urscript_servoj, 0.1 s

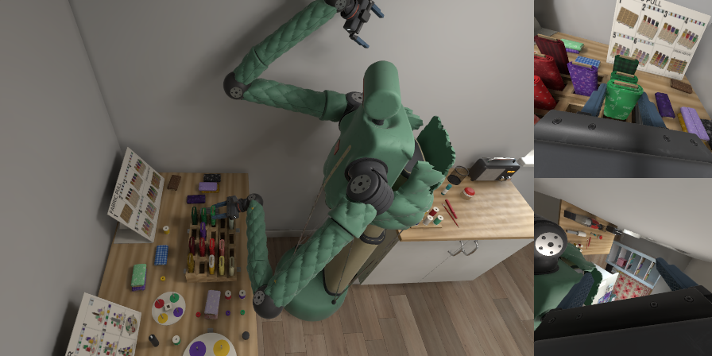R joints 94 -5 3 133 11 75 54, 113 -288 966, -82 -23 -52, -30 -60 74, 110. L joints 43 37 -86 119 -24 -89 94, 673 86 156, 92 14 -37, 16 -99 0, 55. Torso joints 902. Base. Camera 485 950 1462, -3 -65 -76, -99 -7 10
servoj([1.6435, -0.0798, 0.0460, 2.3153, 0.1845, 1.3150, 0.9365]) # right
rq_move(0) # right
servoj([0.7437, 0.6542, -1.5072, 2.0738, -0.4121, -1.5565, 1.6470]) # left
rq_move(128) # left
set_torso([0.902])
set_base([0.000, 0.000, 0.0000])

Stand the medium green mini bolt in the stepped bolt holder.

servoj([1.6441, -0.0796, 0.0464, 2.3141, 0.1847, 1.3153, 0.9367]) # right
servoj([0.7388, 0.6495, -1.5266, 2.0455, -0.4268, -1.5421, 1.6725]) # left
rq_move(151) # left
set_base([0.000, 0.000, 0.0001])
